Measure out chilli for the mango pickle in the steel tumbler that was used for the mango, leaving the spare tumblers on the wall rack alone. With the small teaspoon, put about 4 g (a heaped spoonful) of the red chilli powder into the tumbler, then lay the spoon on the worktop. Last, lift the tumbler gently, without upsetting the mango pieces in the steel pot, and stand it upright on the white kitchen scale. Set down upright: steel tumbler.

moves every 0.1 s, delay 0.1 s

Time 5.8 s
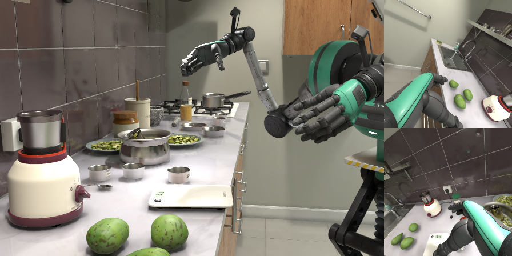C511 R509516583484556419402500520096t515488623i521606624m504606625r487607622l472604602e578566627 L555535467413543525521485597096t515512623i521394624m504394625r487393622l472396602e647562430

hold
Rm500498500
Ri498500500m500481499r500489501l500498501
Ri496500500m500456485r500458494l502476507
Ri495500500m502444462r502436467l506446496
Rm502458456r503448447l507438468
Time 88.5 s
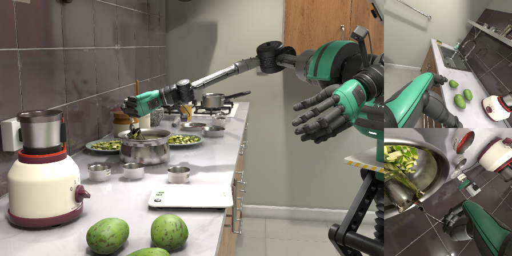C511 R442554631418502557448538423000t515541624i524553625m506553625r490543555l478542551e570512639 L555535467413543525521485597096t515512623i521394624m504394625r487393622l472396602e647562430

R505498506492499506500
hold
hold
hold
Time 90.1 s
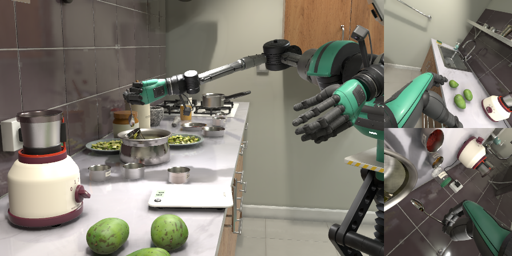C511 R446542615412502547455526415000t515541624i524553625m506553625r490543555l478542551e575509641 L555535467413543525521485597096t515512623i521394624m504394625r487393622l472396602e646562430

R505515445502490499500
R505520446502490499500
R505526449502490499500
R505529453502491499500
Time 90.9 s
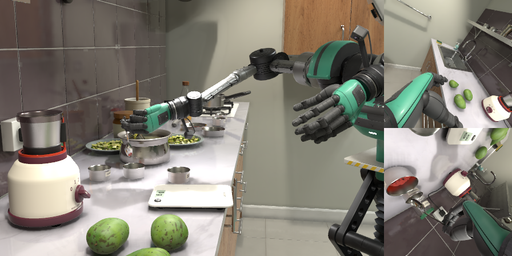C511 R450561576403503525477532408000t515541624i524553625m506553625r490543555l478542551e562518635 L555535467413543525521485597096t515512623i521394624m504394625r487393622l472396602e646562430

R500528496502499499500
R500523499503500499500
R500519499505500498500
R500515498507500497500
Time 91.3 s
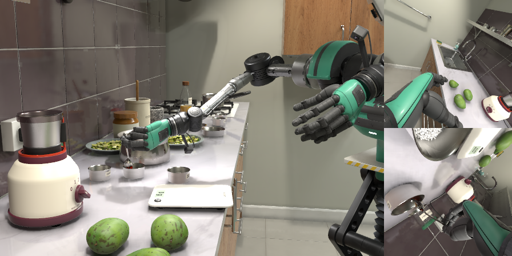C511 R450572574403503523479534408000t515541624i524553625m506553625r490543555l478542551e559522633 L555535467413543525521485597096t515512623i521394624m504394625r487393622l472396602e646562430

R499512495511500496500
R498509494515501495500
R497510493517501494500
R497510492518500493500
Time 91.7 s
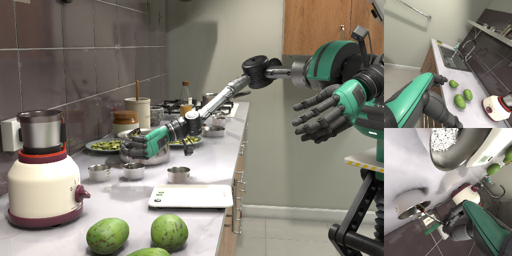C511 R449577572403504524481548414000t515541624i524553625m506553625r490543555l478542551e556524630 L555535467413543525521485597096t515512623i521394624m504394625r487393622l472396602e646562430

R497510492518500493500
R497510492517500494500
R498511493517500494500
R498511494517500494500
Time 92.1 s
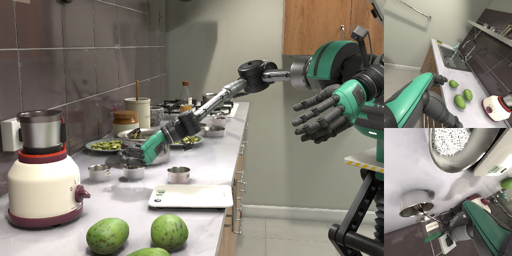C511 R448582569404506526486569429000t515541624i524553625m506553625r490543555l478542551e552528627 L555535467413543525521485597096t515512623i521394624m504394625r487393622l472396602e646562430

R499511494517500494500
R499511495517500494500e488505485
R499509495518500494500
R497504494518501494500
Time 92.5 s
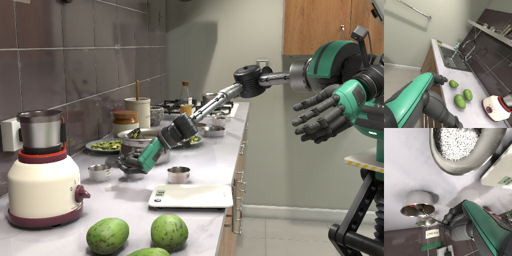C511 R447587566404508527493586450000t515541624i524553625m506553625r490543555l478542551e547531620 L555535467413543525521485597096t515512623i521394624m504394625r487393622l472396602e647562430

R498503493519501493500
R498499493519501493500
R498498493520500493500
R498497493519500493500
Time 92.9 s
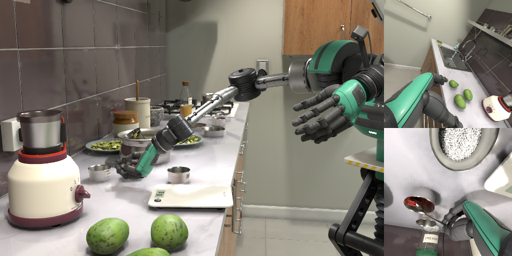C511 R447588564405509529500596471000t515541624i524553625m506553625r490543555l478542551e543533614 L555535467413543525521485597096t515512623i521394624m504394625r487393622l472396602e647562430

R498496494519500493500
R499496495518501494500
R499497496515501495500
R499498497512501496500
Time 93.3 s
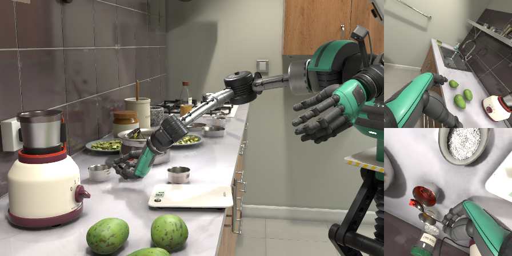C511 R446587562405509531509600497000t515541624i524553625m506553625r490543555l478542551e539535605 L555535467413543525521485597096t515512623i521394624m504394625r487393622l472396602e647562430

hold
hold
hold
hold
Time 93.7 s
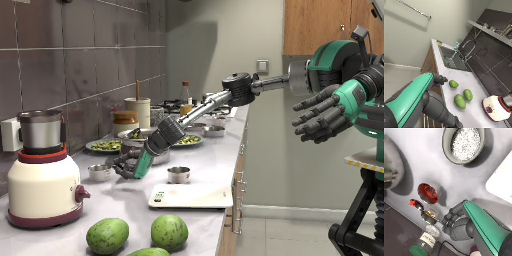C511 R446587561406509533513599508000t515541624i524553625m506553625r490543555l478542551e537536601 L555535467413543525521485597096t515512623i521394624m504394625r487393622l472396602e647562430

hold
hold
R499494503501500500500
R499487506501501500500
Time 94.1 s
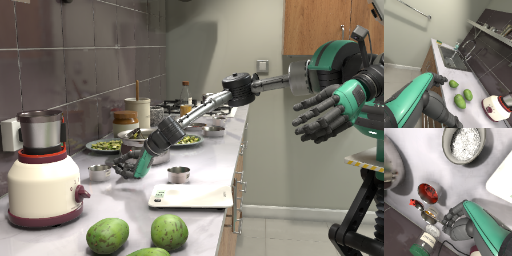C511 R446587561406509533513599508000t515541624i524553625m506553625r490543555l478542551e537536601 L555535467413543525521485597096t515512623i521394624m504394625r487393622l472396602e647562430

R497478510500502500500
R496473514
R494471519499503500500
R493471524499504501500t502516494i498491497m500491495
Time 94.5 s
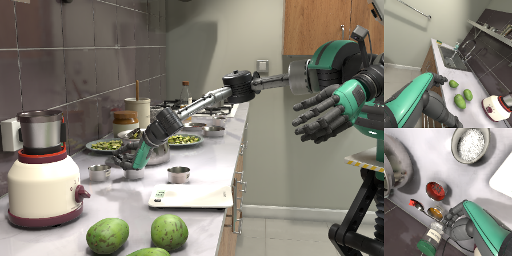C511 R444580565407509534513599508000t515541624i524553625m506553625r490543555l478542551e538533604 L555535467413543525521485597096t515512623i521394624m504394625r487393622l472396602e647562430

R491475529499505501500
R490479533498505501500
R490484535498506501500m499493496
R490488536498506501500
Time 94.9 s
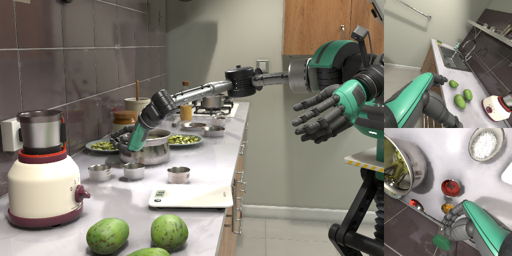C511 R441569576409509540512599505000t515541624i524553625m507553625r490543555l478542551e540530609 L555535467413543525521485597096t515512623i521394624m504394625r487393622l472396602e647562430

R489492538497506502500
R488494538497506502500
R489496539496506502500
R491497537495505503500
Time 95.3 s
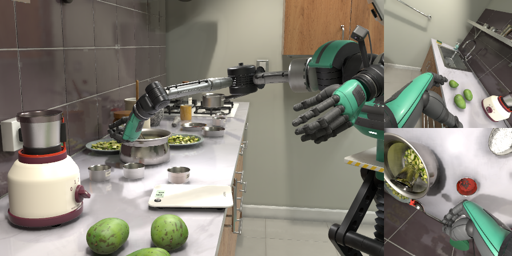C511 R436566591412509547510599501000t515541624i524553625m506553625r490543555l478542551e542529612 L555535467413543525521485597096t515512623i521394624m504394625r487393622l472396602e647562430

R493497536493503504500
R494497534492502505500
R496496532490501506500
R497496529488501507500
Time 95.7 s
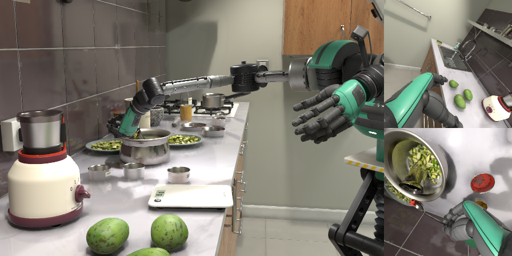C511 R433565606414509551505599491000t515541624i524553625m506553625r490543555l478542551e544527617 L555535467414543525521485597096t515512623i521394624m504394625r487393622l472396602e647562430

R500495524486500509500
R502494519485500510500
R504493514484499510500
R505492512484499510500
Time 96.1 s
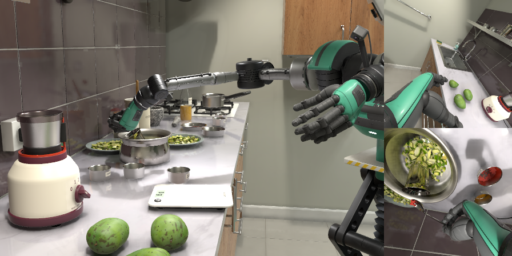C511 R432563616414508550493596473000t515541624i524553625m506553625r490543555l478542551e550525625 L555535467414543525521485597096t515512623i521394624m504394625r487393622l472396602e647562430

R506491510483499511500
R506491509483500511500
R506492510483500511500
R507493511483500511500e519494515
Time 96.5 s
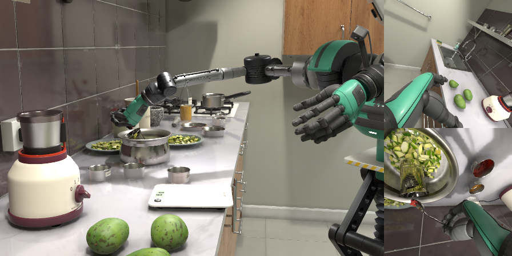C511 R434559620413507548480585451000t515541624i524553625m506553625r490543555l478542551e558521632 L555535467413543525521485597096t515512623i521394624m504394625r487393622l472396602e647562430

R508494512483499511500e520496514
R509494513482499511500
R509495515483499511500
R509495515483500511500
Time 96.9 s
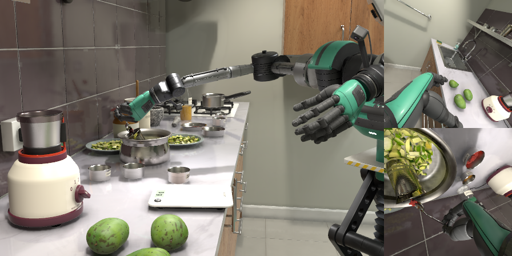C511 R437557625412506546469567432000t515541624i524553625m506553625r490543555l478542551e565519637 L555535467414543525521485597096t515512623i521394624m504394625r487393622l472396602e646562430

R509495515483500511500
R510495515483500511500
R509496514484499510500i497490496m499494497
R508497512485499509500
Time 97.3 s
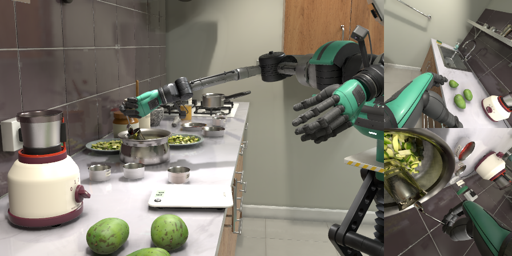C511 R440554631411504545460543419000t515541624i524553625m507553625r490543555l478542551e573521641 L555535467413543525521485597096t515512623i521394624m504394625r487393622l472396602e646562430

R506498509488500507500
R505499506492500505500
R502499503496500503500
hold
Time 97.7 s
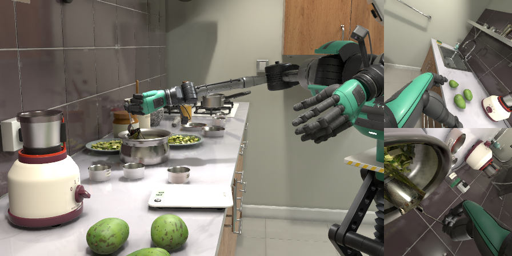C511 R443553635410502544457524413000t515541624i523553625m506553625r490543555l478542551e578530643 L555535467413543525521485597096t515512623i521394624m504394625r487393622l472396602e646562430

hold
hold
hold
hold
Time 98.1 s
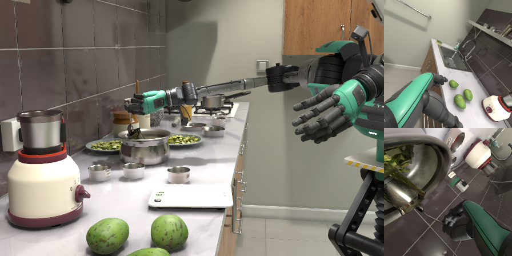C511 R443553635410502544457523413000t515541624i523553625m506553625r490543555l478542551e578530643 L555535467413543525521485597096t515512623i521394624m504394625r487393622l472396602e646562430

R501489497
R501478491500501500500
R502472478501502499500
R503474466501503499500
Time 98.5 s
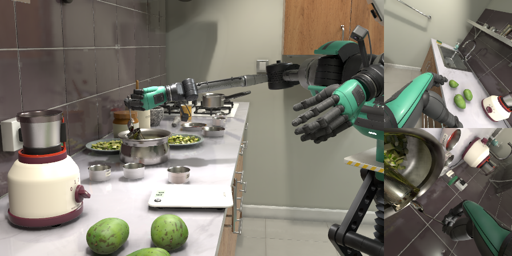C511 R443548633411502545456523413000t515541624i523553625m506553625r490543555l478542551e579528644 L555535468413543525521485597096t515512623i521394624m504394625r487393622l472396602e646562430

R504483453502504499500e494513496
R505493445502505499500e488519493
R505501440502506499500
R505506440502506499500
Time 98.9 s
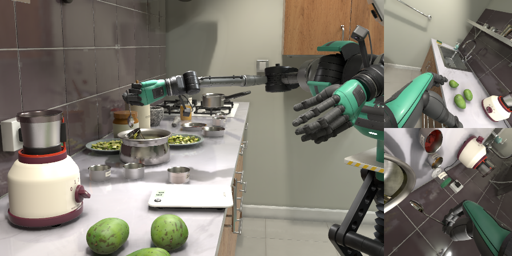C511 R446543611414503551451526417000t515541624i523553625m506553625r490543555l478542551e575532641 L555535467413543525521485597096t515512623i521394624m504394625r487393622l472396602e646562430

R505512442502505499500
R505517444502505499500
R505522446502505499500
R505527449502505498500
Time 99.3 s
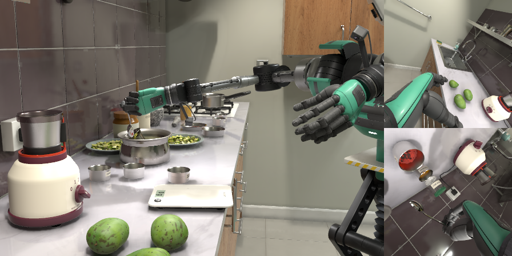C511 R448548592418502557446529421000t515541624i523553625m506553625r490543555l478542551e566529637 L555535467413543525521485597096t515512623i521394624m504394625r487393622l472396602e647562430

R504531456502504498500
R503533465501503499500
R502534477501502499500
R501532487e485502483
